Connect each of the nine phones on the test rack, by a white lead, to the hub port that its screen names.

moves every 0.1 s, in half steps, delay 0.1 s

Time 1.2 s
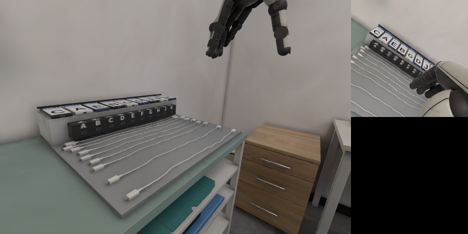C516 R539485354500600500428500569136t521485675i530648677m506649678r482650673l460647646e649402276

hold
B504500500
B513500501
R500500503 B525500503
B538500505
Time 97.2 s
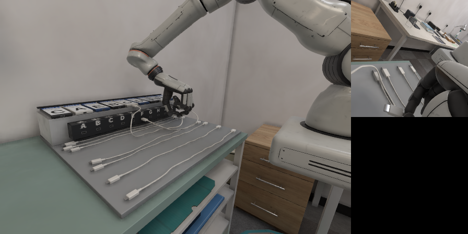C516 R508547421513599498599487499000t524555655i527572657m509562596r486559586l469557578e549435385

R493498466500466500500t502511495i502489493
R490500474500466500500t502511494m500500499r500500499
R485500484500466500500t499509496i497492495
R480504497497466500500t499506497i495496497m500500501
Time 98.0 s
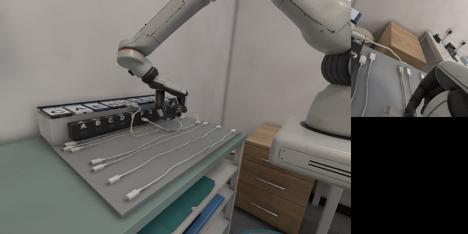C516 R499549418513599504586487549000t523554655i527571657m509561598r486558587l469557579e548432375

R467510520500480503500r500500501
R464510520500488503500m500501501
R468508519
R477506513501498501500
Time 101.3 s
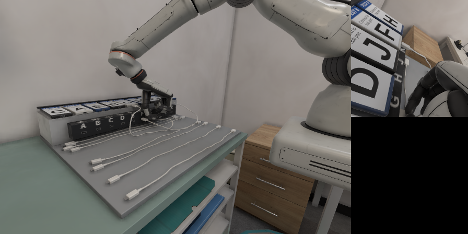C516 R483552428506600500583495556000t520555655i528572657m509562598r486558587l470557579e542442380

hold
Rt506510494i503488492m500501498r499500498l500501498
hold
Rt506512494i503487492
hold
R496496507t506513493i503486491m500500499r500501499l501500499
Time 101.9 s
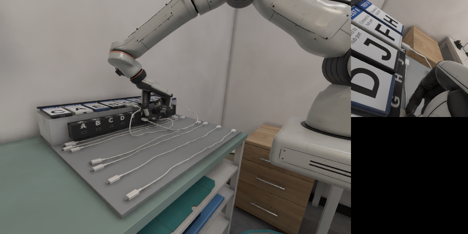C516 R483552428506600500583495556000t520556655i527573657m509563595r486559584l469558577e542442380

R500496503
Rt506508495i502492494m500499501r500500501l501499501
Rt505500498i500503497m500499507r500499503l501497504
Rt504494500i498511499m499501506r500496506l500499504
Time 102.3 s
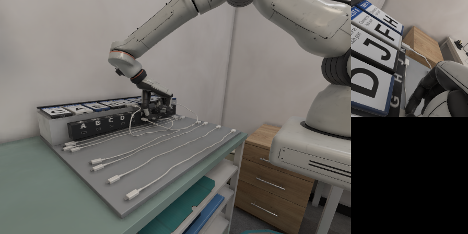C516 R483552428506600501583495556000t520556655i527572657m509562595r486559584l470557577e543441380

Rt504493500i498512500m499501506r500499508l500499503
Rt505492501i498511502m500500503l500500502
Rt505494501i499504501m500500503r500501504l501500502
Rt506495501m500500502l501500502
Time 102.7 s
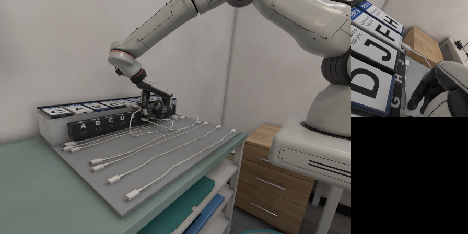C516 R483552429506600500583495556003t522549653i525586657m509562603r486557593l469556581e543441380

Rt506496502i500499500m500500502l501500503
R500498503m500499502
Rt506497502
R500496503t506497502l500500501
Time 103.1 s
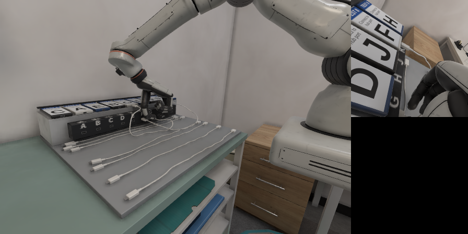C516 R484552428506600500582495556004t523548654i525585657m509562605r486557594l470556584e543441380

R500490503t506498502
R500482500t506498502
R503476497t506499501
R510468493
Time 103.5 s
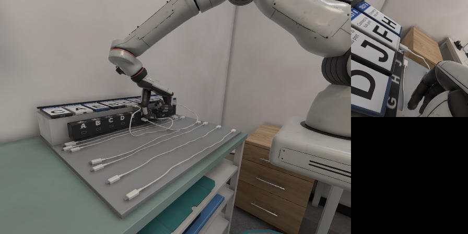C516 R484550428506600500582495556006t525546656i525585657m509562605r486557594l469556584e544439379

R519464488t502504499i501497500
R527472483500498500500t497506499i501495500
R535482479503496500500t496506499
R553482472506494503500t497504499i500495500
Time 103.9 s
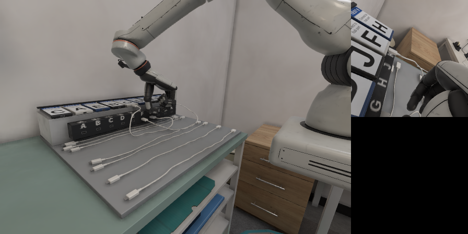C516 R489544425505600501582495558000t526551655i526581657m509562605r486557594l469556584e549432377

R575474469507492504500t498503499i500495500
R588472486507490504500t499503500i500495500
R590474509508490503500t500503500i501495500
R589480534508490503500t500504500
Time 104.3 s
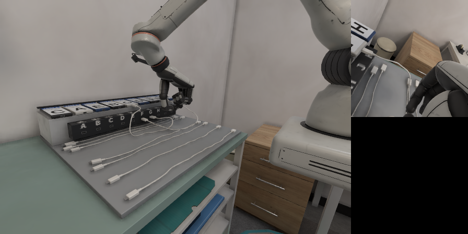C516 R506539422501600508577495563000t524555655i526576657m509562605r486557594l469556584e565417372

R582486552507490504500t500504500
R561498569507490504500t500501500
R540510581510490505500t501504498i501494497m500500499r500500499l501500499
R517522588510490505500t500502498i500496498m500499495r500500496l501501496
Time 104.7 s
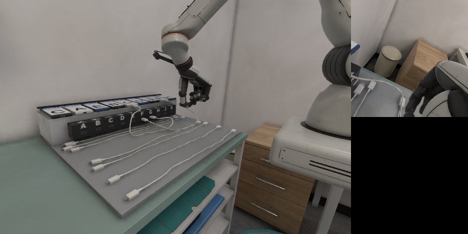C516 R519539436495599513572495569000t524556655i527574657m509562605r486557594l470556584e576411373

R504528595510490505500i500497498
R497536590508490506500m500500495r500500496l500500496
R497540579508490506500m500501496r500501496l500500497
R500534555508494506500
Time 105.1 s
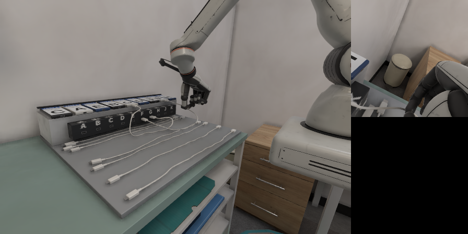C516 R519547455490598517566494575000t524556654i527574657m509562599r486557589l470556579e572414381

R499526531507496504500t501505498i501495497
R500514514t502512494i502488493m500500499r500501499
Rt503518490i504482489m500501497r500501497l500501498
Rm500500496r500501496l501501497
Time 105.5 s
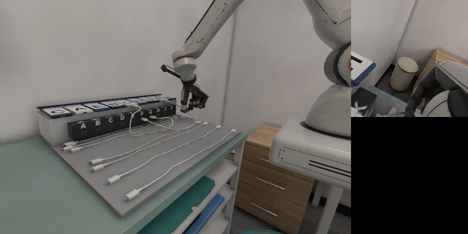C516 R518550459488597519565493576000t525557654i527573656m509562596r486558586l469557578e571416384

Rt503518490m500500496l501501497
R499500501m500500496r499501496l501501497
R490502510t503519490i504482488m500501496
R480506519r499501497l500501498
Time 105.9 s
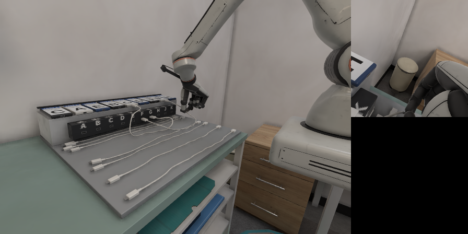C516 R517551460488597519565493576000t524557654i527572657m510563591r486559581l470558574e570417384

R468512527m500501498r500502498
R461518531l500501499
R471528525
R485532514
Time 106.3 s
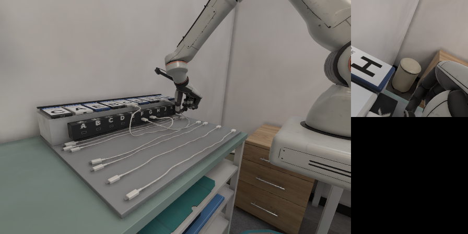C516 R510555466489598519565493576000t524558654i527573657m510564589r486561580l469559573e563423389

R496528504
R503520497
R515514489
R525512480
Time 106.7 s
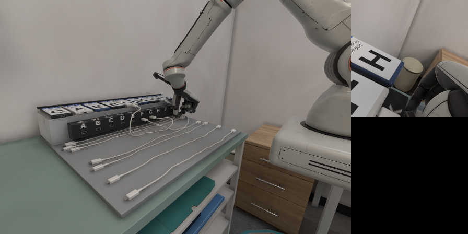C516 R509558467487597520565493576000t524558654i527573656m510564589r486561580l469559573e561425390

R534512469
R535510464
R535506467
R538502467
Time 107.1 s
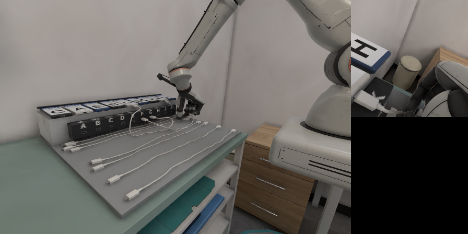C516 R515560461487597520565493576000t524558654i527572656m510564589r486561580l469559573e563422388

R535502470
R528498474t503517491i504484489
R518486484i504483489
R507472493t503518490i504482488
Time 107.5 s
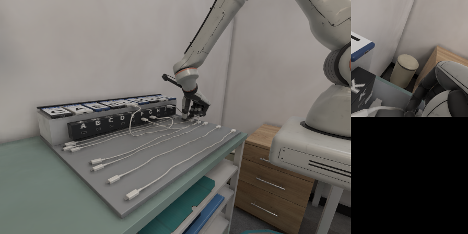C516 R521559455488597520565493576000t524558654i527573657m510564589r486561580l469559573e567418384

R501466499500500500500t503517491i504484489
R504468499t502513494i503487492m500501499r499501499l500500499
R503480500t502508496i502491495m500501498r499501498
Rm500500499
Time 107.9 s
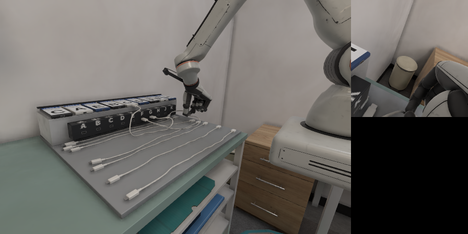C516 R521553455488597520565493576000t524558654i527573657m510565588r485561579l468560572e571416382

hold
Rr500500501
Rm500500501
R504498502 B500501500
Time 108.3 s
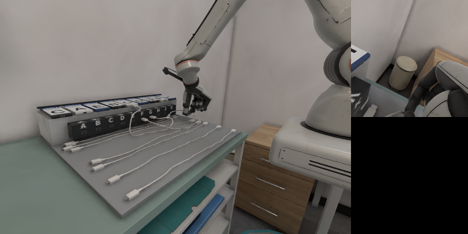C516 R521553455488597520565493576000t525557654i527573657m510564588r485561579l468560572e571416382

R507498504 B500503500
R510498507 B500506500
R512498510 B500509500
R514498515 B500510500
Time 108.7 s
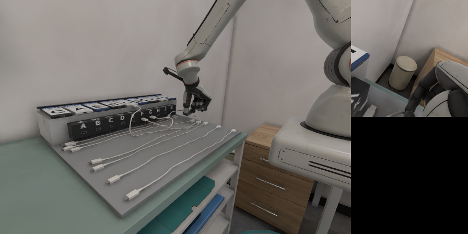C516 R521553455488597519565493576000t525557654i527573657m510564589r485561579l468560572e570415381

R516498518l501500501 B500512500
R519498520 B500513500
R519498520 B500514500
R520498522 B500515500
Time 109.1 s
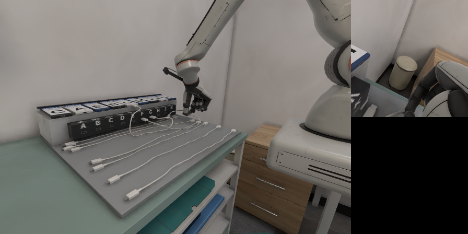C516 R521553455488597519565493576000t525557654i527573657m510564589r485561580l469560572e568415379

R520498522 B500516500
R522498521r500500499 B500516500
R522498521 B500515500
R518498519 B500513500
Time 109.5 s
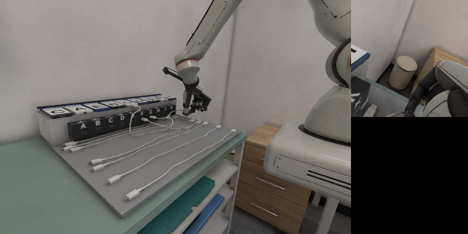C516 R521553454488597519565493576000t525557654i527573657m510564589r486561580l469560572e566415375

R516498518 B500512500
R516500515 B500511500
R514500512 B500509500
R508498509 B500507500
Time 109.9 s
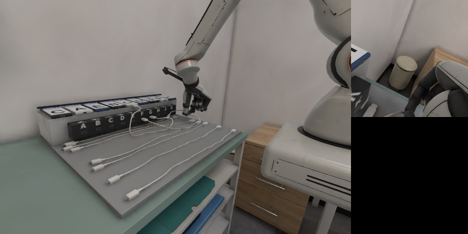C516 R521553454488597519565493576000t525557654i527573657m510564589r486561579l469560572e564415374

R505498506 B500504500
hold
hold
R503498500
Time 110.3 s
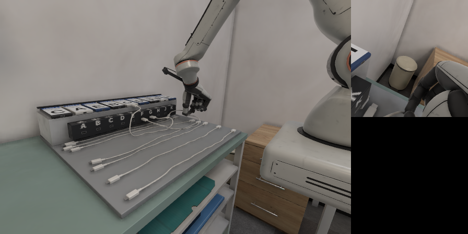C516 R521553454488597520565493576000t525557654i527573657m510564589r486561579l469560572e563415373

hold
hold
R506486492
R512470483
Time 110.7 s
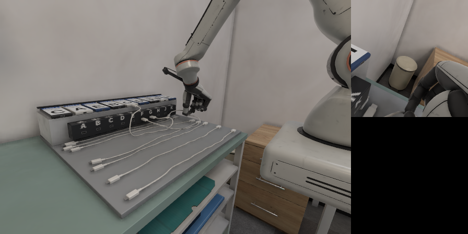C516 R521552454488597520565493576000t525557654i527573657m510564589r486561579l469560572e564414372

R514450468
R510442452
R492450436t501509496i501490494
R473468424t502511495i502488493
